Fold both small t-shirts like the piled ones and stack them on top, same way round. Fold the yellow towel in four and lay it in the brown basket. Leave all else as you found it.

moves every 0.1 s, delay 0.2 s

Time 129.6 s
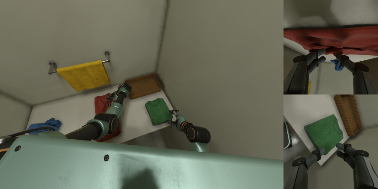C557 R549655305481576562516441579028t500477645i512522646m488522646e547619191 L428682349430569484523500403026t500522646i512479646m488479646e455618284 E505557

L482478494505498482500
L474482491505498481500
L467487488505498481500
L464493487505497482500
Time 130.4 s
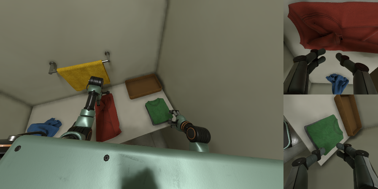C557 R549655305481576562516440579028t500477645i512522646m488522646e548619191 L410671343473596492529501404025t500522646i512479646m488479646e424624270 E505557

L477505491505498484500
L486504494504499488500
L494501497
L500499499501500498500
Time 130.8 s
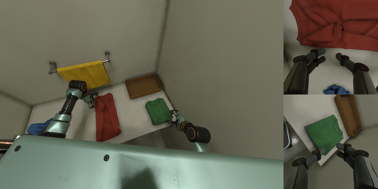C557 R549655306481576562516440579028t500477645i512522646m488522646e548619191 L399673339496600499531500405025t500522646i512479646m488479646e399617261 E505557

L501499499
hold
hold
L501504499501500499500
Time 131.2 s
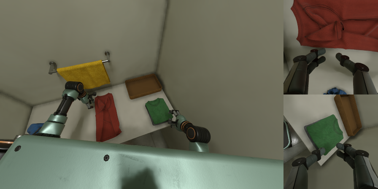C557 R549655305481576562516440579028t500477645i512522646m488522646e548619191 L398673339500600500531500405025t500522646i512479646m488479646e394614259 E505557

L502509500501500498500
L502514500502500497500
L502517501503499497500
L502519501503499497500
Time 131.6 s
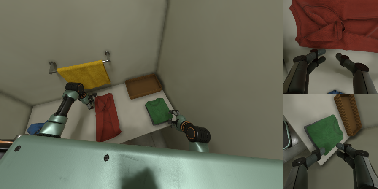C557 R549655306481576562516440579028t500477645i512522646m488522646e548619191 L399676339502600501531501405025t500522646i512479646m488479646e395615259 E505557

L502519501503500497500
L503519501502500498500
L504519501502500498500
L508515503501500500500
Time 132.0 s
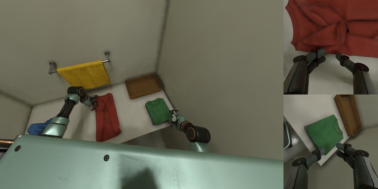C557 R549655305481576562516440579028t500477645i512522646m488522646e548619191 L399684340506600505532503405025t500522646i512479646m488479646e397616258 E505557

L512510504
L517505506499500502500
L519501507499500503500
L520497509499500503500
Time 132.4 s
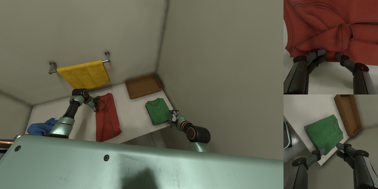C557 R549655305481576562516440579028t500477645i512522646m488522646e548619191 L403690342507600506532503405025t500522646i512479646m488479646e402619260 E505557

L520497509499500503500
L519497509499500502500
L519497509498500502500
L519496510498500503500
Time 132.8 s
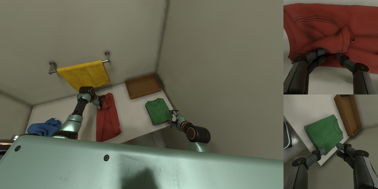C557 R549655305481576562516440579028t500477645i512522646m488522646e548619191 L411690346502600504532503405025t500522646i512479646m488479646e409622264 E505557

L519497509498500504500
L519497509499500504500
L519496509499500505500
L519496510498500505500
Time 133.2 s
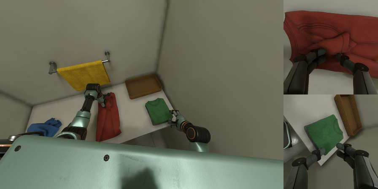C557 R549655305481576562516440579028t500477645i512522646m488522646e548619191 L418689349498600501532501405025t500522646i512479646m488479646e418623269 E505557

L519496510498500505500
L519497509499500504500
L519497508499500504500
L519496507499500503500
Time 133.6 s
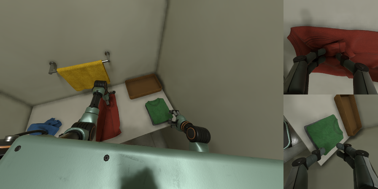C557 R549655305481576562516440579028t500477645i512522646m488522646e548619191 L426688354492600499532501405025t500522646i512479646m488479646e427623275 E505557

L519495506499500503500
L518492504
L518489503
L515486500
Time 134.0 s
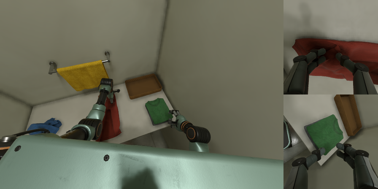C557 R549655305481576562516440579028t500477645i512522646m488522646e548619191 L433687357487599497532501405025t500522646i512479646m488479646e435622279 E505557

L514484498
L512483495
L511483494500500499500
L510482493501500497500
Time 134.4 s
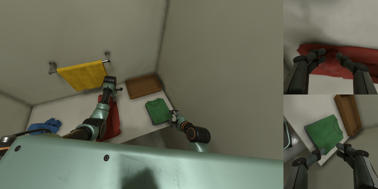C557 R549655305481576562516440579028t500477645i512522646m488522646e548619191 L440681357487599497532502405025t500522646i512479646m488479646e440622279 E505557

L508482492501500497500
L505486493501500498500
L504490495500500498500
L502495497500500499500
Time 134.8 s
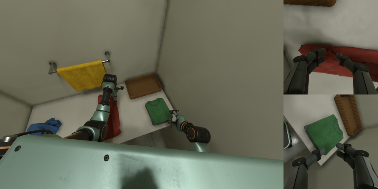C557 R549655305481576562516440579028t500477645i512522646m488522646e548619191 L443674354490599499532502405025t500522646i512479646m488479646e442624276 E505557

hold
hold
L500499499 B500501501
B500506509
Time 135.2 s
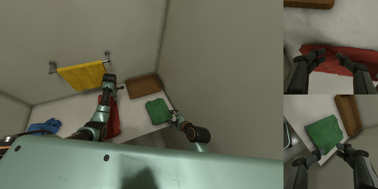C557 R549655305481576562516440579028t500477645i512522646m488522646e548619191 L444673354491600499532502405025t500522646i512479646m488479646e442624276 E505557

B499516524
B498528541
B496538556
B495545566
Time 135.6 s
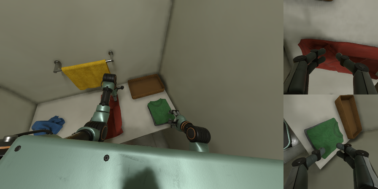C557 R548655305480576562516441579028t500477645i512522646m488522646e546619190 L443672354490600499532502405025t500522646i512479646m488479646e442624276 E505557

B495547570
B495547569
B496541562
B496534552
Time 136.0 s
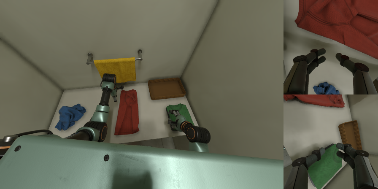C557 R549655305481577562516441579028t500477645i512522646m488522646e550619189 L444673353491600499532501405025t500522646i512479646m488479646e447624276 E505557

B498524537
B499512519
hold
hold
